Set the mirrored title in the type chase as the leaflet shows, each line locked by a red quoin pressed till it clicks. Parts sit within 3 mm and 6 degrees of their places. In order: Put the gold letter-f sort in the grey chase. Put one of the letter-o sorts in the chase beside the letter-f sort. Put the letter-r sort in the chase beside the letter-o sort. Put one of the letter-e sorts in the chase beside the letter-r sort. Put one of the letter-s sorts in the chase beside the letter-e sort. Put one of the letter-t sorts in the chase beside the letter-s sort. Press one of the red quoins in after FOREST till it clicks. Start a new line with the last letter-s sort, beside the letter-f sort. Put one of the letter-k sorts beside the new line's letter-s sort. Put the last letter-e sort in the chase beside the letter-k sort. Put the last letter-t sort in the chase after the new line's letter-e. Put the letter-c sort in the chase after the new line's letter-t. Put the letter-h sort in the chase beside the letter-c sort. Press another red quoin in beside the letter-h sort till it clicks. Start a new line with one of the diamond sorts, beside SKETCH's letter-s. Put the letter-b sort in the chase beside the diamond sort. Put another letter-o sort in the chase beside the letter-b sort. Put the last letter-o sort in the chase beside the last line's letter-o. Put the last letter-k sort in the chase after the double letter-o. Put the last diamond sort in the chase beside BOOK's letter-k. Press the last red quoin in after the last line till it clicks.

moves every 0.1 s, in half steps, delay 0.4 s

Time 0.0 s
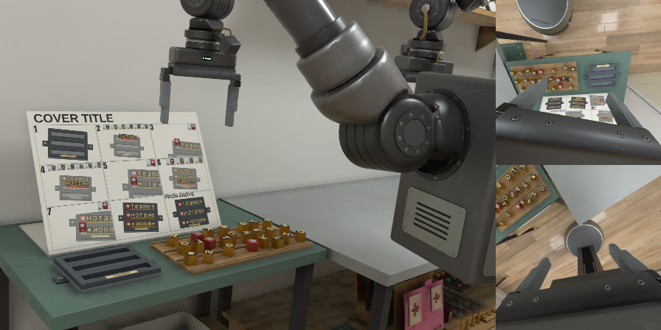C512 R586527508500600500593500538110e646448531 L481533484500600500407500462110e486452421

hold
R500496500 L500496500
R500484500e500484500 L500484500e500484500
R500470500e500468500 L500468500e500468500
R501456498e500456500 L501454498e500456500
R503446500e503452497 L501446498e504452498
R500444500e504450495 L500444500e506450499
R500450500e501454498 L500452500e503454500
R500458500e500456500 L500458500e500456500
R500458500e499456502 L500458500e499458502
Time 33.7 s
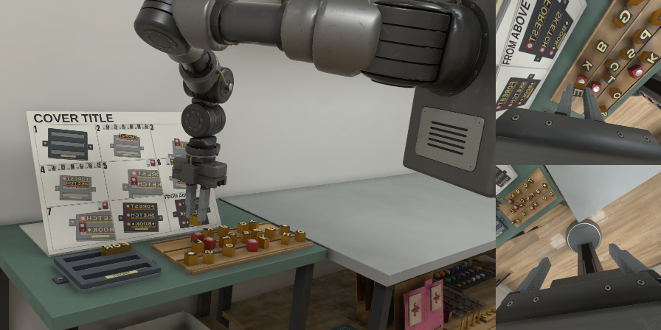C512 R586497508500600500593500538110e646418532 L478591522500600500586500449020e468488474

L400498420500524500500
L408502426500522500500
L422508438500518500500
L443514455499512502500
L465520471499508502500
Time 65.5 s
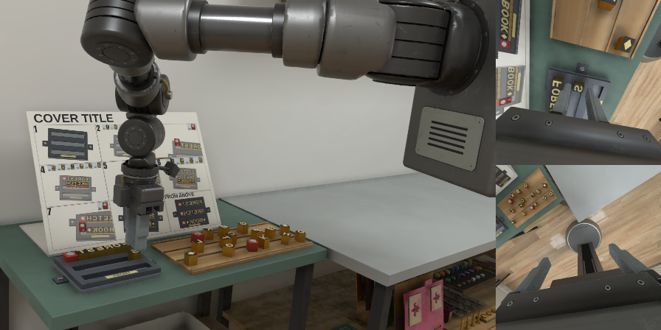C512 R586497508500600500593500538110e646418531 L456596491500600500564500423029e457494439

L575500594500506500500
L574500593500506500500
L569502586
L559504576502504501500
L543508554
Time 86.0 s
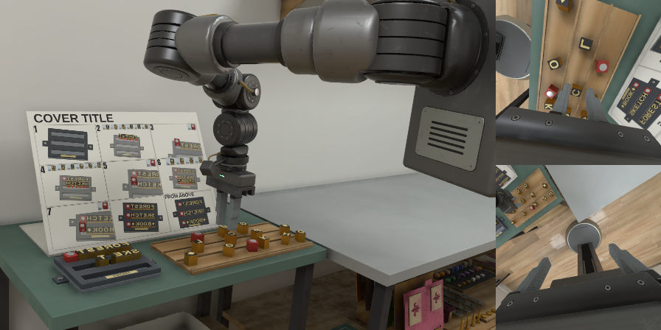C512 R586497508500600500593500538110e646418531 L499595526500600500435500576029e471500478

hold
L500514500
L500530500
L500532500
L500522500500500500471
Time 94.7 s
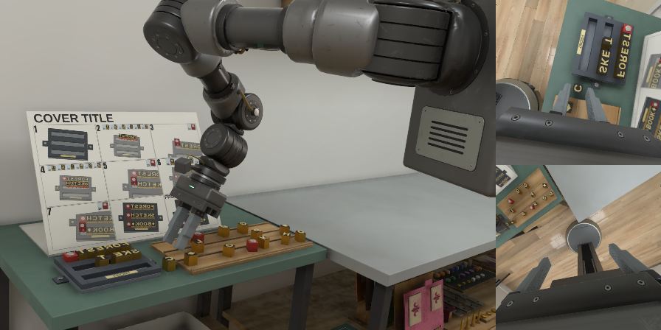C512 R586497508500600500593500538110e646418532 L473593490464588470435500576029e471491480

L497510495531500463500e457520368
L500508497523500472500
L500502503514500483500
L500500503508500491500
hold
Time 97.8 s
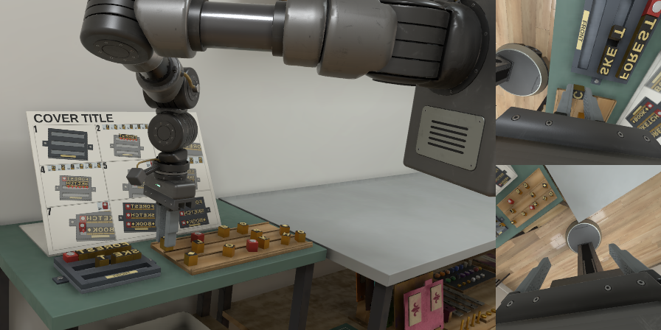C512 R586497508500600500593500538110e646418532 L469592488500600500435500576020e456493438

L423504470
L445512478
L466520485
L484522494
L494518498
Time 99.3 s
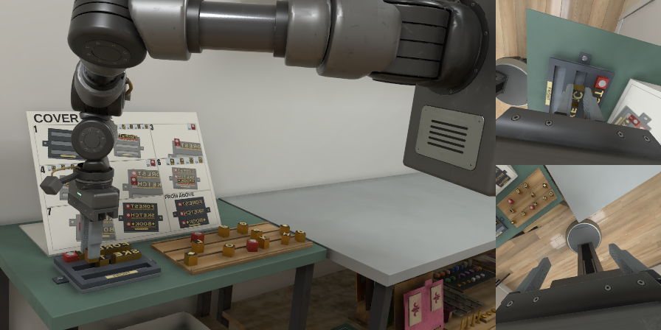C512 R586497508500600500593500538110e646418532 L438597476500600500435500576020e456494427

L518506515
L511506509
L505502504
hold
hold
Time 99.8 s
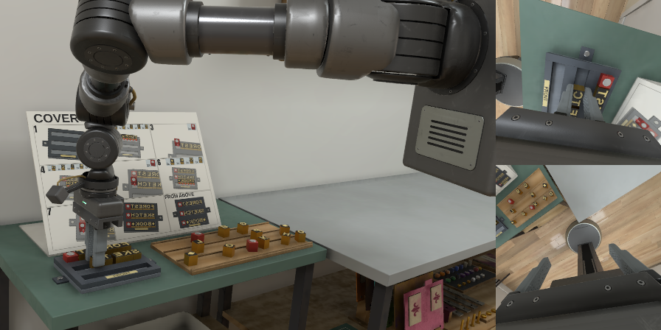C512 R586497508500600500593500538110e646418532 L440601477500600500435500576020e456496430

hold
hold
L503500500500500500510
L503500500501500498509
hold
L500500500500500500500
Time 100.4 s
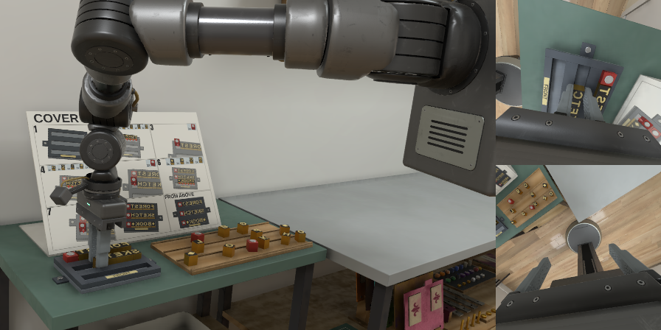C512 R586497508500600500593500538110e646418532 L441602478499600500435500576020e456496431

L500490500
L498472499
L507460504500502500500
L523466514500508500500
L550476531500516500500
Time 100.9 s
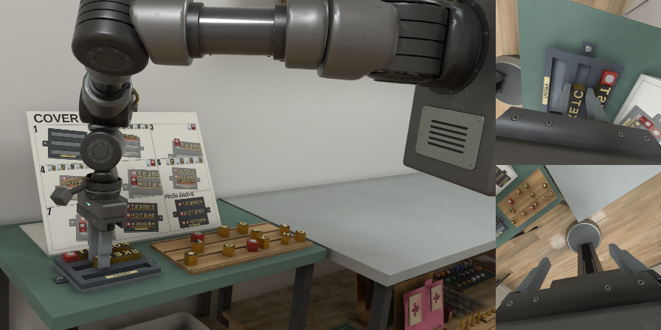C512 R586497508500600500593500538110e646418532 L441602478500600500436500576029e456496431

L580486551500524500500e501486540
L601492566500530500500
L610498571500532500500
L610500568498532499500
L610500568498532499500
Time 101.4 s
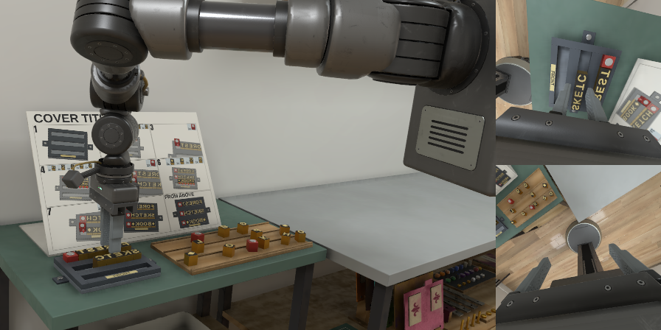C512 R586497508500600500593500538110e646418532 L448594482500600500441500581029e456494430

L609500570500534500500
L607500568500534500500e531500601
L607500568500532500500e538498602
L609498570501532498500e545502602
L610500568501532498500e552506600
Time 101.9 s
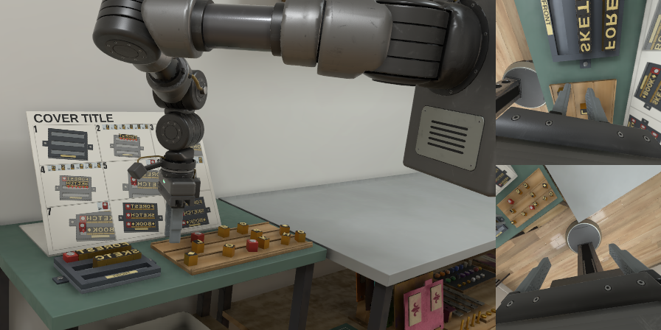C512 R586497508500600500593500538110e646418532 L472594498500600500463500593029e458493448

L610500568500534500500e562506604
L608502567498532499500e567506598
L607500568498532499500e576506597
L604500566501530498500e578504588
L595502558500528500500
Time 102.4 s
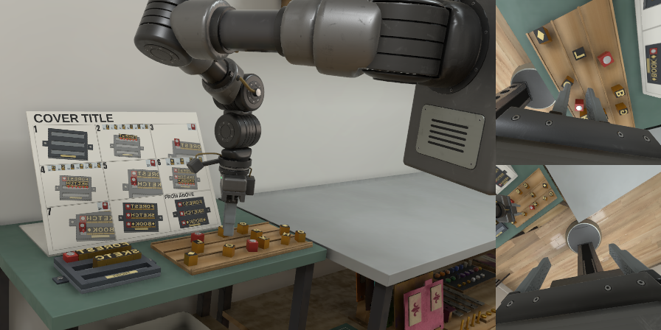C512 R586497508500600500593500538110e646418532 L499594516500600500491500600029e468493474

L574504546501522498500
L550512531500516500500
L524510518
L511506506500504500500
hold
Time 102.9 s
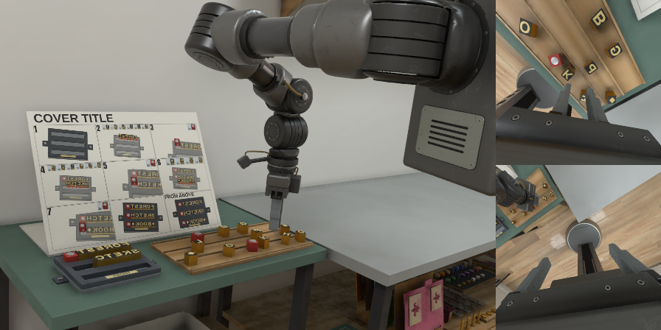C512 R586497509500600500593500538110e646418532 L525594532500600499518501598029e486494497

hold
hold
L500514500
L498530499
L498532499
L499520502
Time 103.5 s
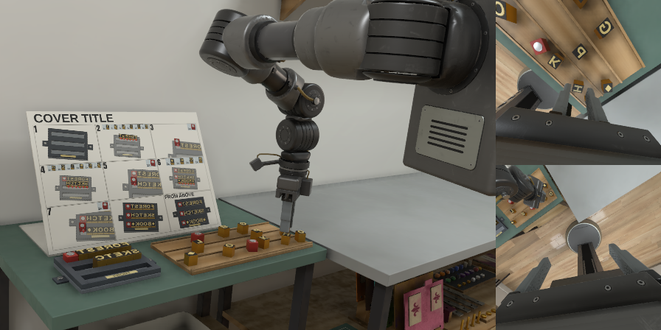C512 R586497508500600500593500538110e646418532 L532596537500600499526501597029e493496502

L500510500
hold
hold
L500498500501500498471
hold
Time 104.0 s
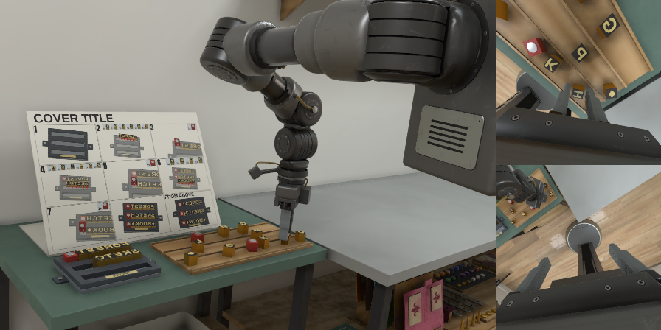C512 R586497508500600500593500538110e646418532 L532601537500600499526501597029e494500503

hold
hold
L502498501
L502488501
L500474500
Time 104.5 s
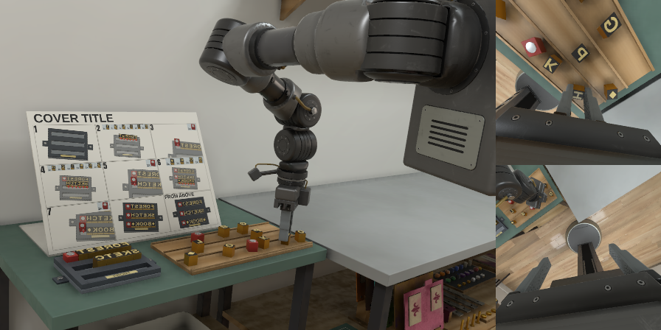C512 R586497508500600500593500538110e646418532 L532602536500600500526500597020e493500502

L500462500
L497458497
L486464491499496502500
L470472480499490502500
L440484460500482500500e448482456
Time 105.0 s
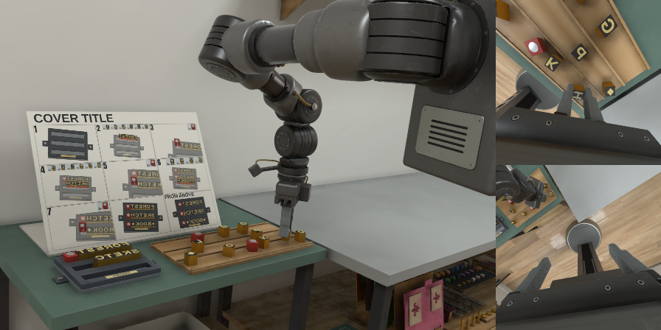C512 R586497508500600500593500538110e646418532 L532599537500600500526500597020e493499502

L414490444500476500500e429486433
L399496434500472500500e422492419
L397498433500470500500e425496412
L399500434500470500500e432494410
L400498435500470500500
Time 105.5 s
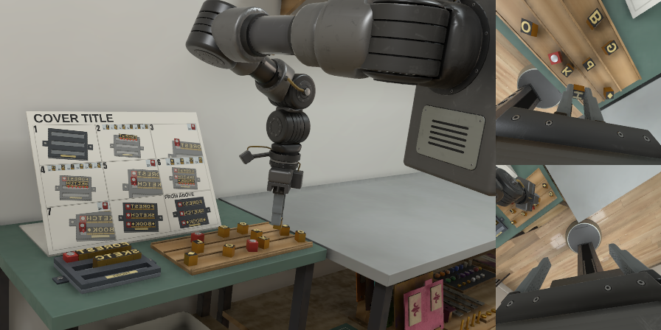C512 R586497509500600500593500538110e646418532 L526592533500600500520500598020e487493497

L402500437500472500500
L400500435499472502500
L398500436499470502500
L398500436500470500500
L400498435500470500500e470496408
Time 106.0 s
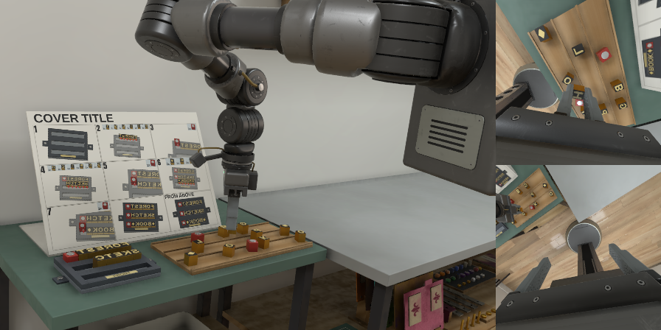C512 R586497508500600500593500538110e646418532 L498591514500600500492500600020e468491475

L400498435500472500500e479492412
L400498435499472502500
L399500434499470502500
L399500434499470502500
L400500435502470501500
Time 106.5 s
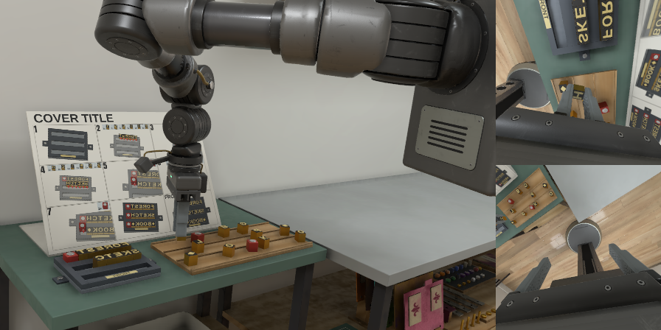C512 R586497508500600500593500538110e646418532 L475591500500600500469500595020e458491450

L410502443502474501500
L422504450500478500500
L446512465499484502500
L467520477499490502500
L485528490e502502507
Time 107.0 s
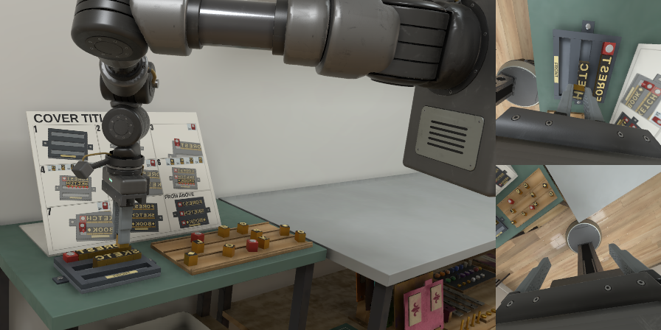C512 R586497508500600500593500538110e646418532 L447591482500600500444500583020e456492431

L494530498
L502528501
L503524500
L504518501
L506514505
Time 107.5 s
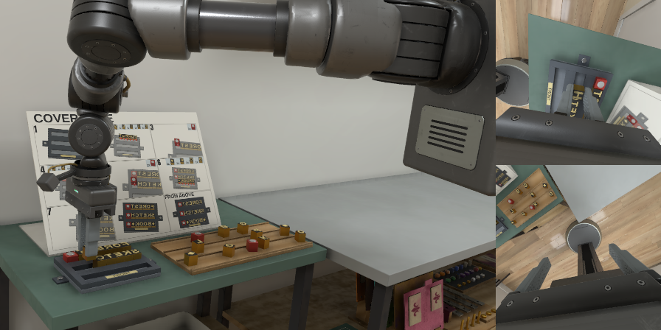C512 R586497508500600500593500538110e646418532 L437596475500600499436500577020e456493427

L506508505
hold
hold
L502500501501500498510
L502500501501500498509
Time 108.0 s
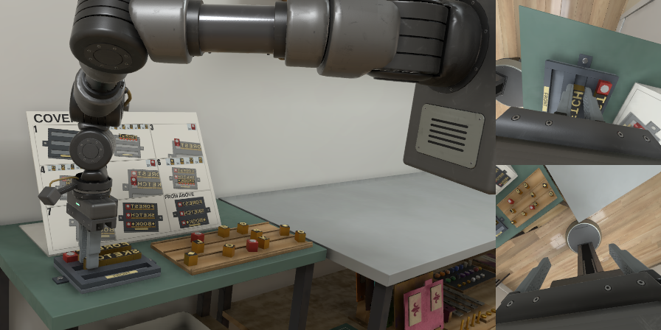C512 R586497508500600500593500538110e645418532 L438602475500600499436500577020e456495430

hold
hold
L500496500
L500480500
L502464501
L511462512499498502500
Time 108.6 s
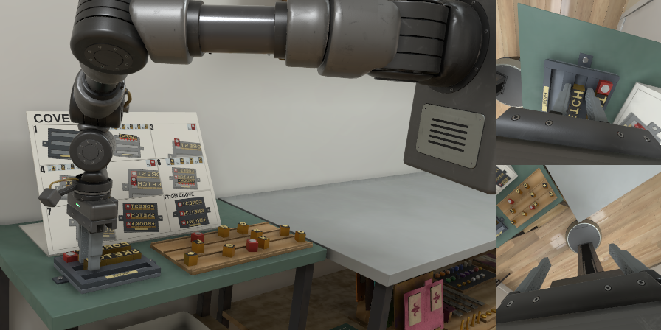C512 R586497508500600500593500538110e645418532 L438602475500600500436500577029e456496430

L528470526499496502500
L552482553500492500500
L571490577500490500500
L584496590500488500500e506500578
L585498592500488500500e511500584
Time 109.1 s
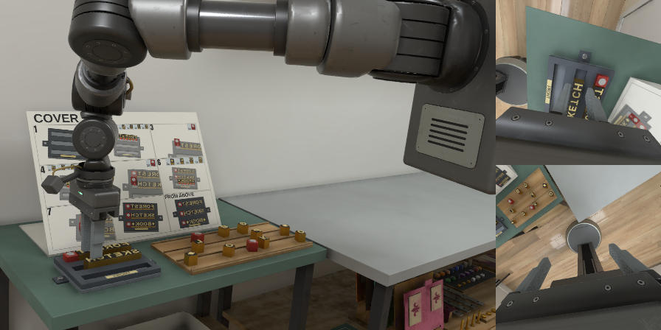C512 R586497508500600500593500538110e645418532 L439596477500600500435500576029e456494428

L586500590500488500500e515502591
L583498588500490500500e520506592
L583500588500488500500e527506590
L582500589501488498500e531504594
L576502581501490498500e533506585
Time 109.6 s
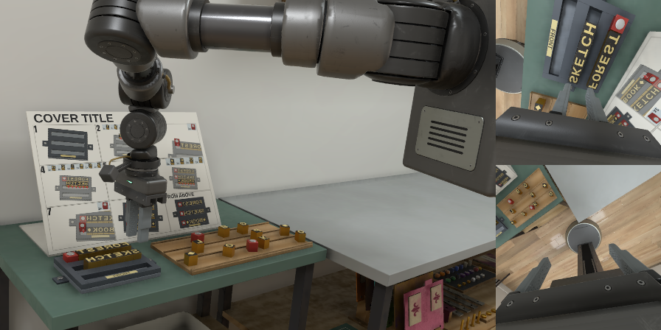C512 R586497508500600500593500538110e646418532 L455594494499600500429500570029e457493442

L566504571500492500500
L548508548500494500500
L530512530500496500500
L513510513
hold
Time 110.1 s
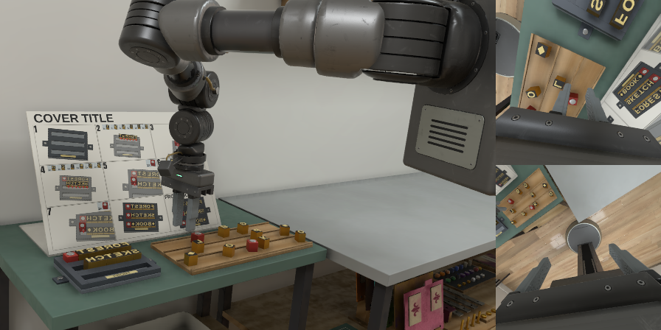C512 R586497508500600500593500538110e645418532 L476594517500600500422500563029e464494465

hold
hold
hold
L500514500500502500500
L498528499
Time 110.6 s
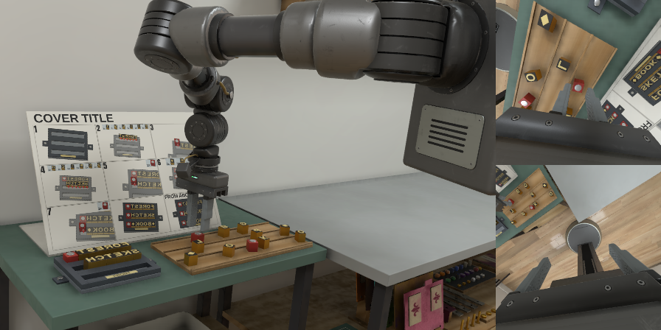C512 R586497508500600500593500538110e645418532 L483596524500600500420500561029e468497474

L500532497500502500500
L498522499500502500471
L500510500
hold
L503500500
L503498500
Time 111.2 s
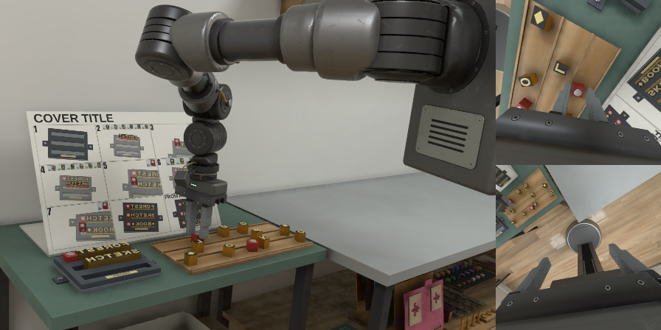C512 R586497508500600500593500538110e646418532 L482600524500600500421500562029e469499474

L500488500
L500474500
L500462500
L500458497
L487464487
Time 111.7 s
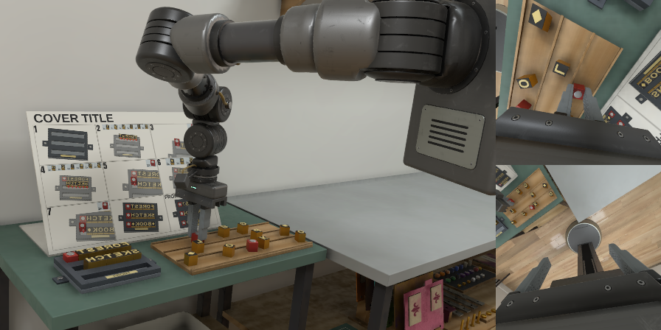C512 R586497508500600500593500538110e646418532 L483602524500600500422500562020e469500474

L472474471500502500500
L444482443500506500500e469478438
L423490418500510500500
L410494405500512500500
L407498402500510500500
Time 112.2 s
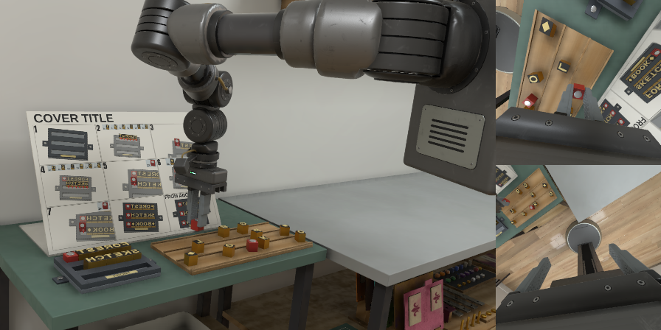C512 R586497508500600500593500538110e645418532 L481593522499600500422500562020e467496472

L410498405500510500500
L410500405500510500500
L410500405500512500500e486490413
L410500405500510500500e491492420
L419502417499510502500
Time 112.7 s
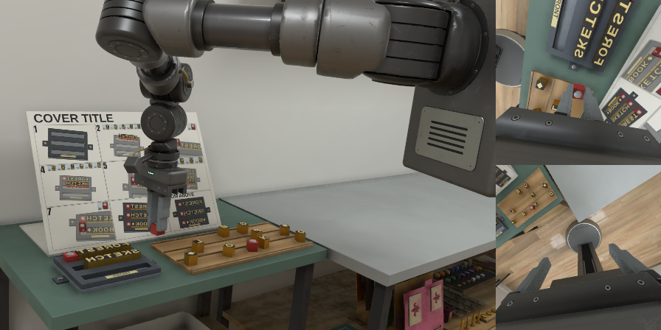C512 R586497508500600500593500538110e646418532 L461591501500600500427500568020e459492451

L431508427499508502500
L450512448499506502500
L468518466
L486522486500502500500
L497524495
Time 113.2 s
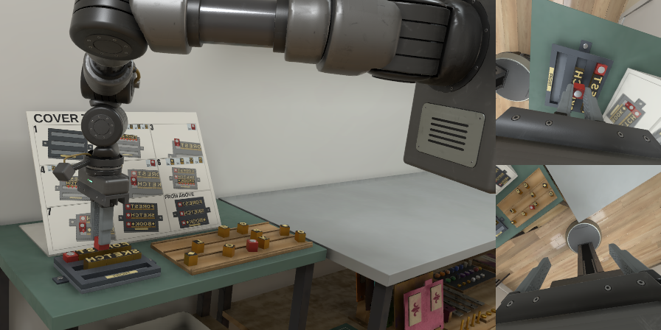C512 R586497508500600500593500538110e645417532 L440592478500600500434500575020e456491429

L502520501
L505518504
L505518504
L502520501
L502522501
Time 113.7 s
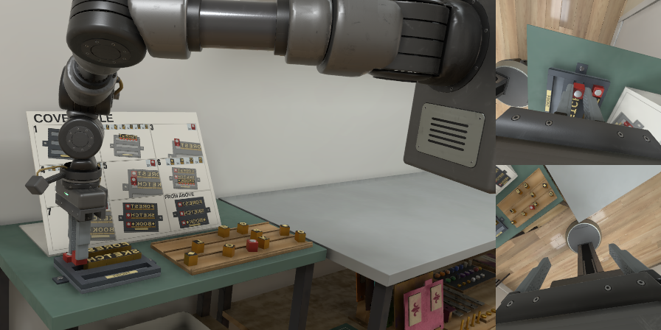C512 R586497508500600500593500538110e645417532 L434597472500600500436500577020e456493426

L500520500
L502520501
L503522500
L503524500
hold
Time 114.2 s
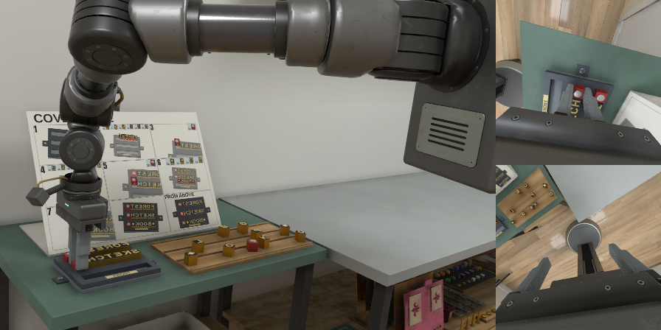C512 R586497508500600500593500538110e645417532 L434601472500600500436500577020e456496428

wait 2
L503512500
L503502500
L503498503
L503496503
hold
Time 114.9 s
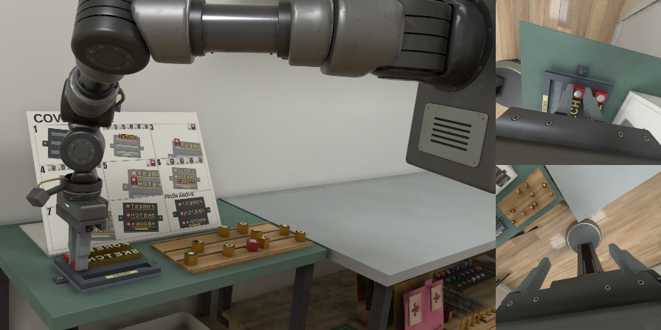C512 R587497508500600500593500538110e645417532 L434601472499600500436499576020e456496428

hold
L503498503
hold
hold
L503498503500500500510
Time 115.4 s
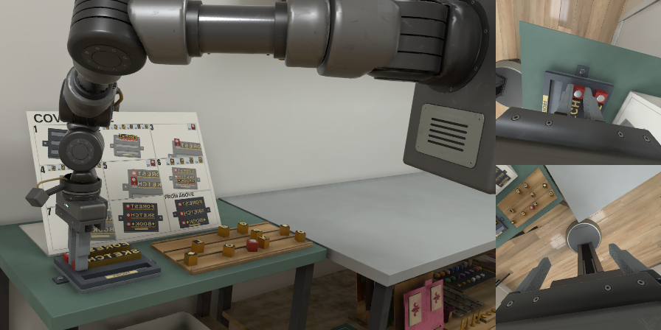C512 R586497508500600500593500538110e645417532 L434601472500600500436500577020e456496427

L503498503500500500509
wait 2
L501490498
L500476497
L506466505500498500500
L518468515500494500500
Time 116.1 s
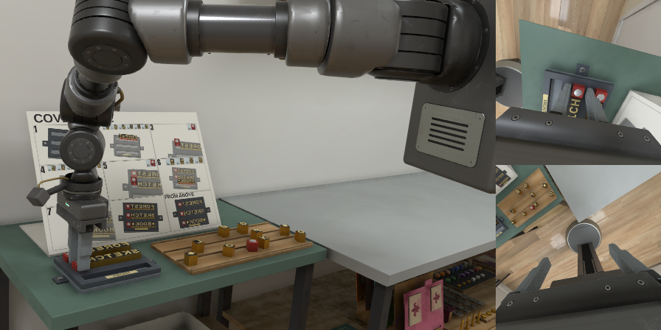C512 R586497508500600500593500538110e645417532 L434601472500600500436500577029e456496427

L544478534500488500500
L570486556500480500500
L589492571500476500500
L596498575498474499500e504500561
L596500575498472499500e507498573
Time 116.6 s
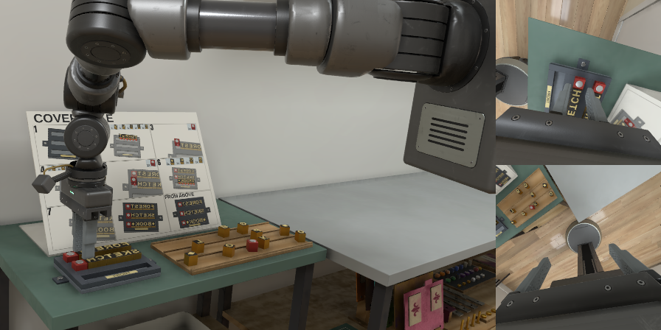C512 R586497508500600500593500538110e645417532 L436595474500600500433500575029e456494426

L595500574500472500500
L596500575500472500500
L598500573500472500500
L596500575501472498500
L598500576501472498500e530506592
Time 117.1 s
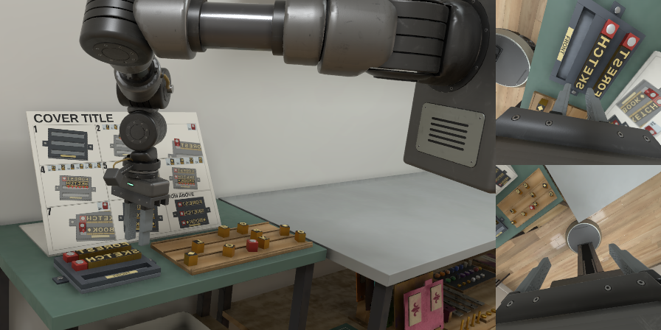C512 R586497508500600500593500538110e645417532 L458594492500600500419500558029e456494438

L596500575500472500500e537508599
L596498575500474500500e543510595
L596500575500472500500e550516593
L596500575501472498500e554516589
L595500574500472500500e561510590
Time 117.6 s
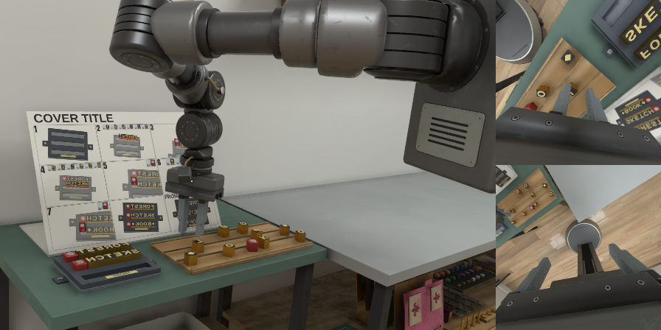C512 R586497508500600500593500538110e645417532 L480594509500600500408500539029e461496459

L595500574500474500500
L595498577500474500500
L596500575500472500500
L593502570500474500500
L582502563501476498500
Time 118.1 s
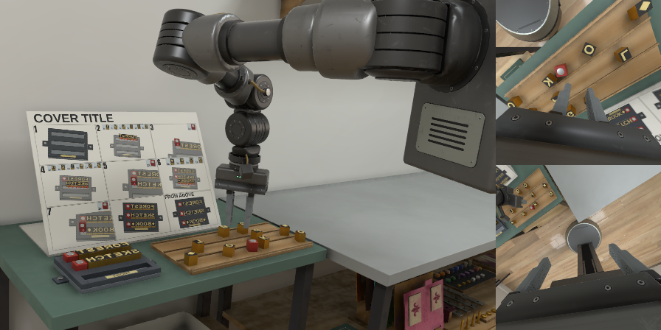C512 R586497508500600500593500538110e645417532 L506594530499600500401500514029e474499483

L563506550501482498500
L543510533502488501500
L524510518502494501500
L509506508
hold
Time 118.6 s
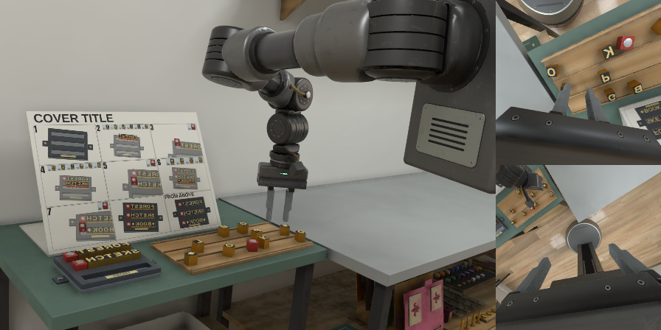C512 R586497508500600500593500538110e645417532 L529594548500600499400500491029e493503502

hold
hold
L500516497
L498530496e503512500
L498532496
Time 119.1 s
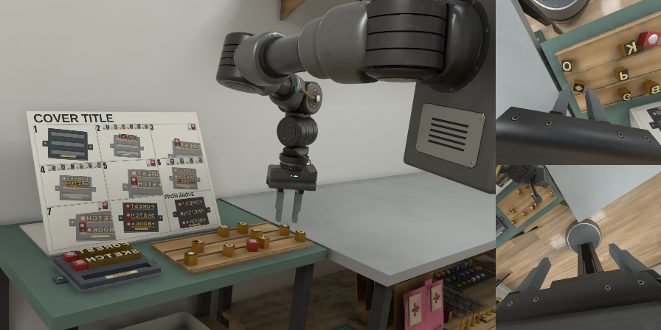C512 R586497508500600500593500538110e645417532 L533596551500600500401500487029e500505506

L498520499
hold
hold
hold
L502500501500500500471
